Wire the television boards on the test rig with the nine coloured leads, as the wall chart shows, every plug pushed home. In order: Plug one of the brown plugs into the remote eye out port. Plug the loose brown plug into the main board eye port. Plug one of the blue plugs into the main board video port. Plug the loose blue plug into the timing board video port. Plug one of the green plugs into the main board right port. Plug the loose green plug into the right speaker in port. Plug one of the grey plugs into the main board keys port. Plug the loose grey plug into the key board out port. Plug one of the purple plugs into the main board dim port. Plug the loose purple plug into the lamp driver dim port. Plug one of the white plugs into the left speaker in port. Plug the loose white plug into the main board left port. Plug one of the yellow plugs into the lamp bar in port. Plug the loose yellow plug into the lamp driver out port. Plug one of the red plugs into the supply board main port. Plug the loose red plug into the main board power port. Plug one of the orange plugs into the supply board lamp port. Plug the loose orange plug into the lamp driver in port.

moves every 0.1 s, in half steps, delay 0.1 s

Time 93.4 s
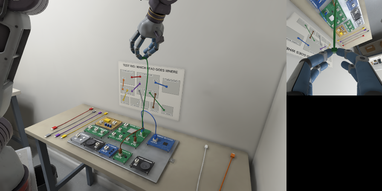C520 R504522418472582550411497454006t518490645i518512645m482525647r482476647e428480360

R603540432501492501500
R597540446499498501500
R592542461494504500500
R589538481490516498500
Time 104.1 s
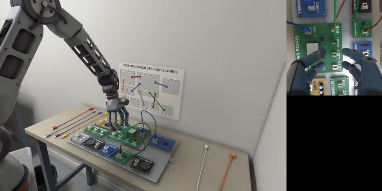C520 R475612431524596484450498414036t518474647i518526646m482526647r482469646e420485388

R487468509
R494484505r500503500
hold
R500500500r500502500
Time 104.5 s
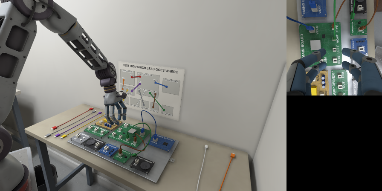C520 R473606432524596483449498414036t518474647i518526646m482526647r482473646e416483386

Rr500501500
hold
R500496500504508499500
R500486500507518496500
R501472499513532493500
R500460500519546491500
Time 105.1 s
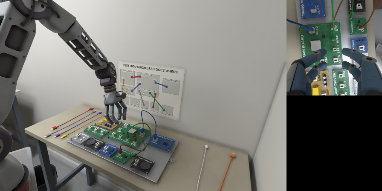C520 R473605432524596484444500417036t518474647i518526646m482526647r482474646e415482385

R499446499526562490500
R499434499532576490500
R503430497534584490500
R507436496536588492500
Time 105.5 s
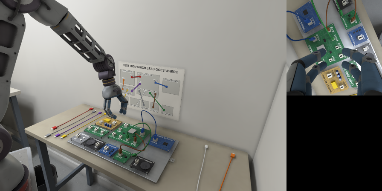C520 R473595432525596491417516447036t518474647i518526646m482526647r482474646e410478377

R516450491534590496500
R525464483531592498500
R533478477527594503500
R539490472524594502500
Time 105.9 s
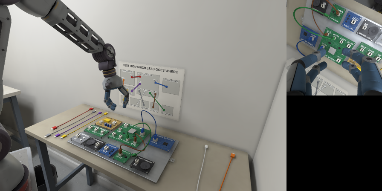C520 R476584431525597498404525510036t518474647i518526646m482526647r482474646e407475369

R547498468522594504500
R547500468522594504500
R548500467521594505500
R547498468521594505500
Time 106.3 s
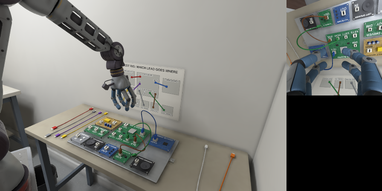C520 R485583425521598499430515570036t518474647i518526646m482526647r482474646e410476368

R547500468521594505500
R547500468520596504500
R548502467518596505500
R548500467518594505500
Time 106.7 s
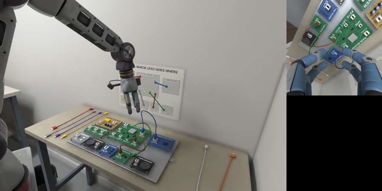C520 R494582418517599501488501599036t518474647i518526646m482526647r482474646e415477367

R548500467518594505500
R547504468518594508500
R541524471514588509500
R533558477506574516500
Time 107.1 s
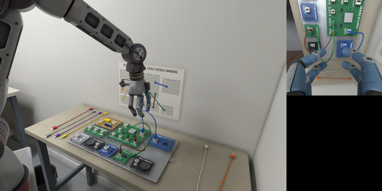C520 R504583412514599504551490585036t518474647i518526646m482526647r482474646e421479366

R520582487501552518500
R510584493496528517500
R501564499495512510500
R500544500495506507500
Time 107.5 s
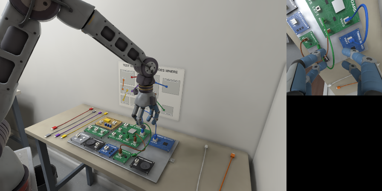C520 R508596408504600502581496559036t518474647i518526646m482526647r482474646e433485370

R500522500498504504500
R500510500
hold
hold
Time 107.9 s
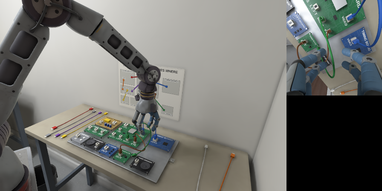C520 R508603408500600500583500556036t518474647i518526646m482526647r482474646e437487372

hold
Rt500503500i500497500m500496500r500503500
Rt500505500i500496500m500495500r500505500
Rt500505500i500496500m500495500
Rt500505500i500496500m500494500r500505500
Rt500505500i500496500m500495500r500505500
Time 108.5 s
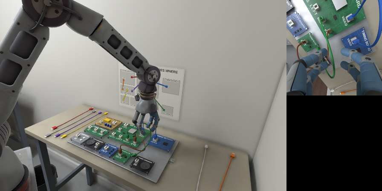C520 R508603408500600500583500556029t518478647i518523646m482522647r482477646e437487372

Rt500505500i500496500m500495500
Rt500505500i500496500m500494500r500505500
Rt500505500i500496500m500494500r500505500
Rt500505500i500496500m500494500
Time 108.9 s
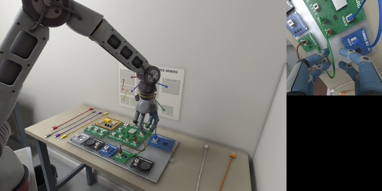C520 R508603408500600500583500556019t518484647i518518646m482517647r482482646e437487372

Rt500505500i500496500m500494500r500505500
Rt500505500i500496500m500494500r500505500
Rt500505500i500496500m500494500r500505500
Rt500505500i500496500m500494499r500505500
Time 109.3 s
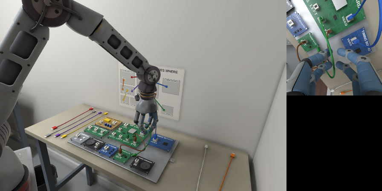C520 R508603408500600500583500556008t518490647i518514646m482510647r482488647e437487372

Rt500504500i500496500r500505500
Rt500503500i500496500m500498500r500505500
Ri500496500r500505500
Ri500495500
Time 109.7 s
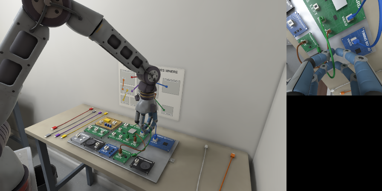C520 R508603408500600500583500556000t518495647i518509647m482506647r482493647e437487372

Ri500495500
Rt500510495i500487493m500484492r500515492
Rt500505498i500495497m500492497r500507497
Rt500504498i500497497m500494497r500506497
R499494501t500504498i500495498m500493497r500506497
R497486500t500503498i500495498m500493497
R494470500501500499500
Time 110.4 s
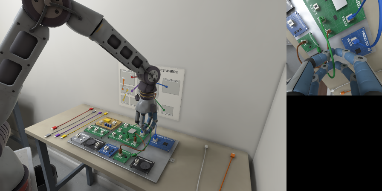C520 R508602408500600500583500556000t518496646i518508646m482506647r482494647e437487372

R494454500i500495498r500506497
R492442500502500496500t500515492i500478488m500476486r500523487
R490438501t500528481i500461472m500460469r500540470
R487436501t500536472i500453458m500451454r500549455
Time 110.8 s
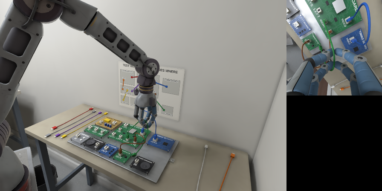C520 R507594408501600501583498556000t518496646i518507646m482505647r482494647e432484370

R487436504501502499500i500454459m500452455r500548456
R487432504m500452456
R487430504500500500500t500535473i500455460r500547457
R487426504
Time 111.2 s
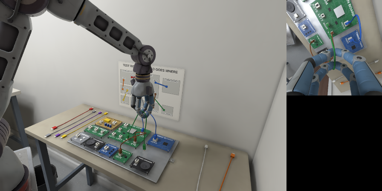C520 R503583409503600501583497556000t518497646i518506645m482504646r482495646e425480367

R487420507501500501500
R487412507t500538471
R481436509500500506500t500536472
R481448509
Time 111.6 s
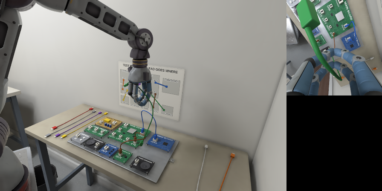C520 R500569410503600501583497556000t518496646i518505645m482504646r482495646e420478365

R486462508
R491478505
R496490501
hold
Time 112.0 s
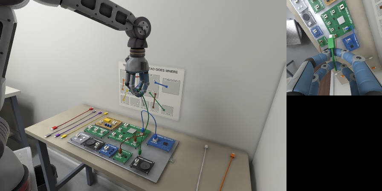C520 R497560411501600500583499556000t518496646i518505645m482504646r482495646e417477364

hold
hold
hold
hold
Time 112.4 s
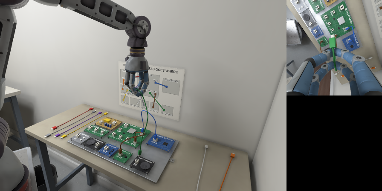C520 R497560411501600500583499556000t518496646i518505645m482504646r482495646e417477364

hold
R501486501
R501468501
R500444500
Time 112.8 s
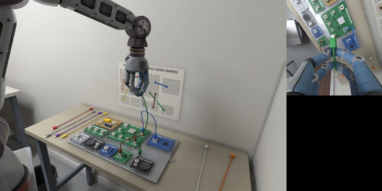C520 R497559412501600500583499556000t518496646i518505645m482504646r482495646e417477364

R500428500
R500408500
R500396500499500501500
R501388499
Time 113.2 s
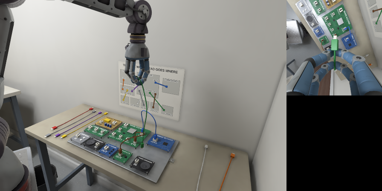C520 R497546412501600500583499556000t518496646i518505645m482504646r482495646e415476363

R504390499500502500500
R507400493500506500500
R512414489500510500500
R521436481499516501500
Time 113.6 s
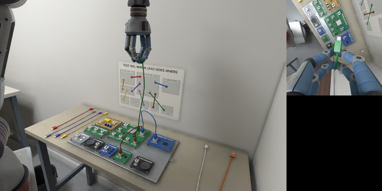C520 R498523411501600500583499555000t518496646i518505645m482504646r482495646e416476363

R526452476500520500500
R535474467500526500500
R543490461500532500500
R552500450500540500500
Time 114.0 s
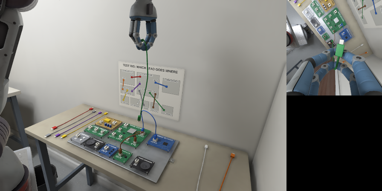C520 R503513406501600500590499544000t518496646i518505645m482504646r482495646e422478364

R559502443500544500500
R566506433500550500500
R572516425499552501500
R573530422500554500500
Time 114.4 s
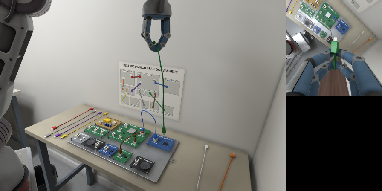C520 R514513395500600501599500515000t518496646i518505645m482504646r482495646e430482363

R571542424499552499500
R562556429499548499500
R556566434499542499500
R546576444500536500500
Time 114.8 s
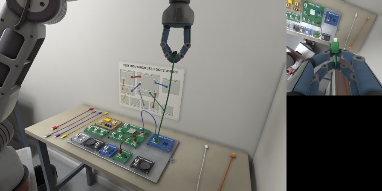C520 R528521380500600500598500479000t518496646i518505645m482504646r482495646e440486359

R539582451500530500500
R531586460499524499500
R524586467499518499500
R516584479500512500500
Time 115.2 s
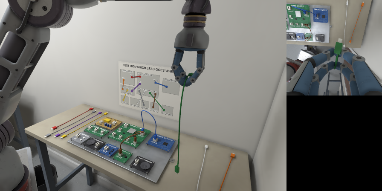C520 R537537370500600500591500458000t518496646i518505645m482504646r482495646e444488355

R509578486500508500500
R503572494
R503568500
R509556516503500497500
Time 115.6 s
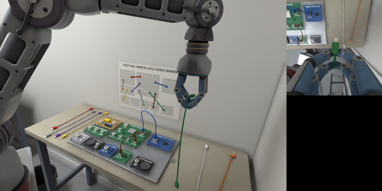C520 R539554366500600500588501452000t518496646i518505645m482504646r482495646e445489354

R517546533504500496500
R524538546506500495500
R529538552506500497500
R534536558506500497500
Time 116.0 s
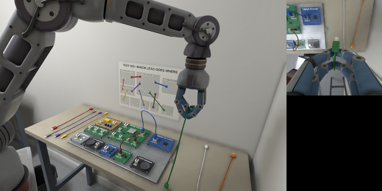C520 R542564372502600503588500452000t518496646i518505645m482504646r482495646e448491356

R538534568507500496500
R541534574507500496500
R545540578507500496500
R548552581506500495500
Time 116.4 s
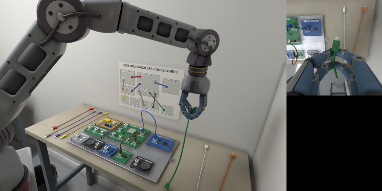C520 R549571385503600507588500452000t518496646i518505645m482504646r482495646e455497361

R546560583506500495500
R545572581507500496500
R545580578507500496500
R542586572507500496500
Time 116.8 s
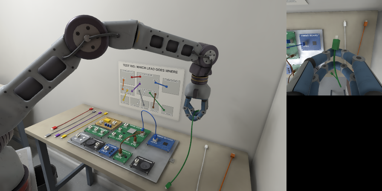C520 R559583402506599511588500452000t518496646i518505645m482504646r482495646e464508369

R538588568507500496500
R533592559
R529592552
R522592539
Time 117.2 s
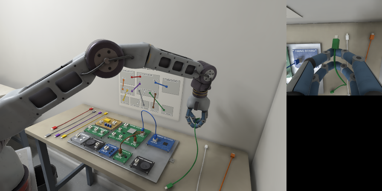C520 R566600416508599515588501452000t518496646i518505645m482504646r482495646e473523376

R519588529
R512580522
R508572517
R504558507
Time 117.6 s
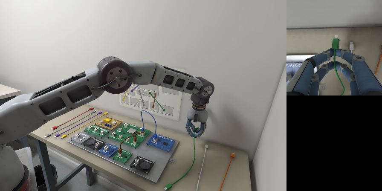C520 R570618423508599515588501452000t518496646i518505645m482504646r482495646e478536381

R503548503
R501534501
R501528501
R500514500
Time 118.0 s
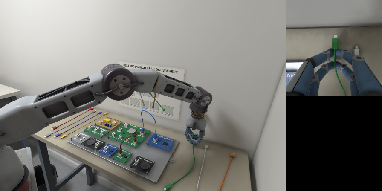C520 R571628424508599515588501452000t518496646i518505645m482504646r482495646e480541382

hold
hold
hold
hold
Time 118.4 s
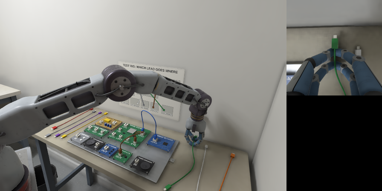C520 R571630424508598515588500452000t518496646i518505645m482504646r482495646e480542382

Ri500456461m500453457r500547458
Rt500525482i500467475m500464472r500536472
Rt500502495i500492494m500491493r500509493
Rt500485500i500513501m500514500r500487500
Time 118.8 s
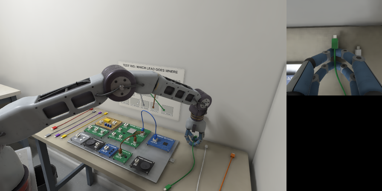C520 R571630424508598515588500452000t518496646i518505645m482504646r482495646e480542382

Rt500483501i500516502m500516501r500484501
Rt500487502
Rm500509501
Ri500503500
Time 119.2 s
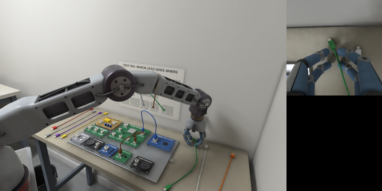C520 R571630424508598515588500452021t518481646i518518646m482517646r482483646e480542382

hold
hold
hold
hold
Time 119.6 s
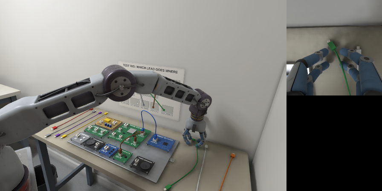C520 R571630424508598515588500452025t518479647i518521646m482521647r482479647e480542382

hold
hold
hold
R506500497t500498500i500502500m500502500r500498500
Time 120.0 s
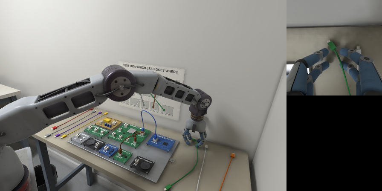C520 R571630424508598515588500452025t518479647i518521646m482521647r482479647e480542382

R512500495t500494500i500506500m500505500r500494500
R514500492t500494500m500506500
R513498493
R509492495m500502500
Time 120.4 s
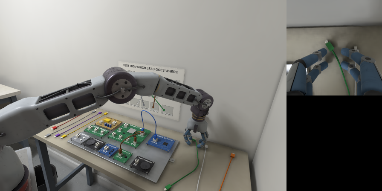C520 R572630423508599515588500452034t518475647i518525646m482525647r482475647e481544382

R506484497
R501468499
R500452500
R496436501
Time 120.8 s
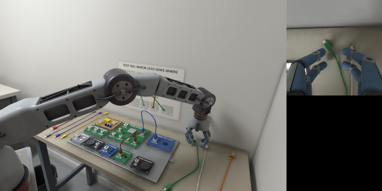C520 R574627422508598515588500452037t518473647i518526646m482527647r482473647e482545381

R496434504
R496456504
R499482501
hold
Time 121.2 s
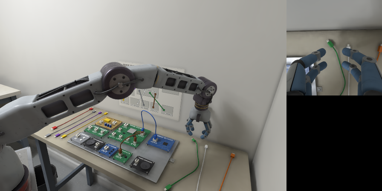C520 R573615423508598515588500452037t518473647i518526646m482527647r482473647e480539381

hold
hold
hold
hold
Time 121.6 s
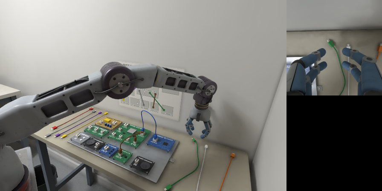C520 R573615423508598515588500452037t518473647i518526646m482527647r482473647e480539381

hold
hold
hold
hold
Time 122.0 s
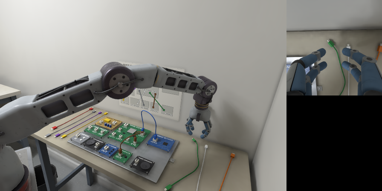C520 R573615423508598515588500452037t518473647i518526646m482527647r482473647e480539381

hold
hold
hold
hold
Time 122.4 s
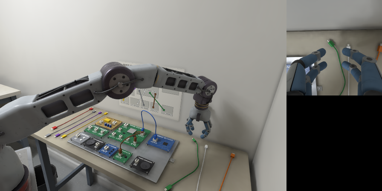C520 R573615423508598515588500452037t518473647i518526646m482527647r482473647e480539381

hold
hold
hold
hold
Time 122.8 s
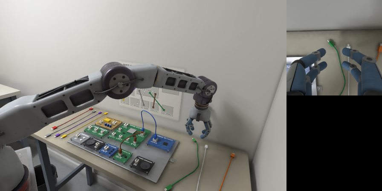C520 R573615423508598515588500452037t518473647i518526646m482527647r482473647e480539381

hold
hold
hold
hold
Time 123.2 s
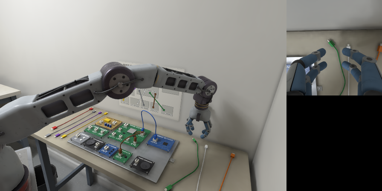C520 R573615423508598515588500452037t518473647i518526646m482527647r482473647e480539381

hold
hold
hold
hold
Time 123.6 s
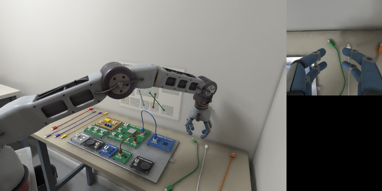C520 R573615423508598515588500452037t518473647i518526646m482527647r482473647e480539381

hold
hold
hold
hold
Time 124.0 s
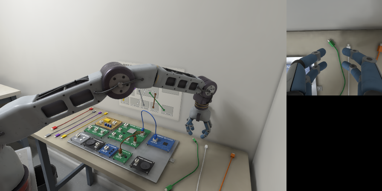C520 R573615423508598515588500452037t518473647i518526646m482527647r482473647e480539381

hold
hold
hold
hold
